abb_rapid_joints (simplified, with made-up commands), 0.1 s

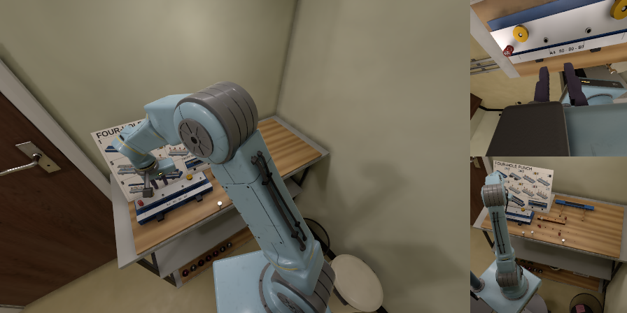R joints -40 29 8 97 -22 64 13, 416 368 151, 0 0 -100, 34 -94 0, 22. Torso joints 472. Head -12 45. Camera 20 168 642, 69 -14 -71, -20 -98 0
MoveAbsJ [-40.2,28.7,8.0,97.3,-21.7,63.7,12.8], v10, fine, tool0;
g_MoveTo 22.3;
Set_torso [472.1];
Set_head [-11.7,45.0];

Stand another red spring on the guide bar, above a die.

MoveAbsJ [-35.1,26.0,7.7,104.2,-19.9,58.9,9.3], v400, fine, tool0;
Set_head [-11.6,45.0];
